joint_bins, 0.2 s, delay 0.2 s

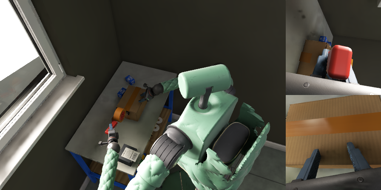R joints 32 55 -63 123 23 -50 43, 665 -164 140, 62 37 -69, 50 -87 0, 55. L joints 4 60 -40 129 -15 -20 145, 616 210 207, 80 -55 -23, 10 -26 96, 22. Torso joints 907. Base. Camera -194 613 1597, 46 -43 -77, -74 -67 -7

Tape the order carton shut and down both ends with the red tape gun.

128 128 128 128 128 128 128 128 124 125 130 125 125 131 127 0 128 128 128 128
